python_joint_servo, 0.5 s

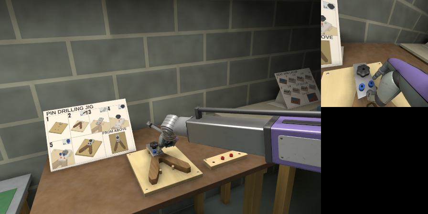R joints -7 82 217 -34 -50 91, 877 32 74, 37 20 -91, 49 -87 0, 14, tips 13 23 122, 15 68 123, 6 36 87, -8 31 78, -18 32 69. Torso joints 707. Base. Camera 237 531 541, 74 -60 -31, -64 -76 -7
arm.servo_j([-0.118, 1.431, 0.217, -0.592, -0.880, 1.582])
arm.gripper.move(0.014)
arm.move_thumb(0.013, 0.023, 0.122)
arm.move_index(0.015, 0.068, 0.123)
arm.move_middle(0.006, 0.036, 0.087)
arm.move_ring(-0.008, 0.031, 0.078)
arm.move_little(-0.018, 0.032, 0.069)
torso.move(0.707)
base.move(0.000, 0.000, 0.000)

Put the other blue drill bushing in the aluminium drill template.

arm.servo_j([-0.152, 1.531, 0.174, -0.695, -0.968, 1.569])
arm.gripper.move(0.024)
arm.move_thumb(0.015, 0.016, 0.122)
arm.move_index(0.015, 0.078, 0.123)
arm.move_middle(0.007, 0.036, 0.086)
arm.move_ring(-0.008, 0.031, 0.077)
arm.move_little(-0.018, 0.032, 0.070)
